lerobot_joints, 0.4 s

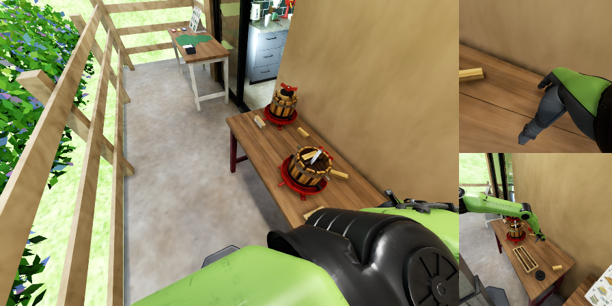R joints -66 69 60 -6 161, 64 -739 96, 23 5 -97, -8 -99 -7, 71, tips 15 -12 123, 15 106 124, 6 43 74, -10 40 66. Torso joints 839. Base. Head -23 53. Camera 119 -30 806, 56 -24 -80, -39 -92 0
{"j1.pos": -65.7, "j2.pos": 69.1, "j3.pos": 59.7, "j4.pos": -6.2, "j5.pos": 161.2, "grip.pos": 74, "thumb_x.pos": 15.3, "thumb_y.pos": -11.8, "thumb_z.pos": 123.1, "index_x.pos": 15.1, "index_y.pos": 105.6, "index_z.pos": 123.7, "middle_x.pos": 6.0, "middle_y.pos": 43.2, "middle_z.pos": 73.9, "ring_x.pos": -9.8, "ring_y.pos": 40.4, "ring_z.pos": 65.6, "t1.pos": 838.6, "forward.pos": 0.0, "left.pos": 0.0, "turn_left.pos": 0.0, "pan.pos": -22.9, "tilt.pos": 52.7}

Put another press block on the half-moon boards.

{"j1.pos": -65.8, "j2.pos": 69.0, "j3.pos": 59.6, "j4.pos": -6.0, "j5.pos": 161.2, "grip.pos": 74, "thumb_x.pos": 15.3, "thumb_y.pos": -11.4, "thumb_z.pos": 123.4, "index_x.pos": 15.8, "index_y.pos": 105.2, "index_z.pos": 124.0, "middle_x.pos": 6.1, "middle_y.pos": 43.7, "middle_z.pos": 73.4, "ring_x.pos": -9.8, "ring_y.pos": 40.4, "ring_z.pos": 65.7, "t1.pos": 838.5, "forward.pos": -15.4, "left.pos": 0.7, "turn_left.pos": -6.1, "pan.pos": -22.9, "tilt.pos": 52.7}
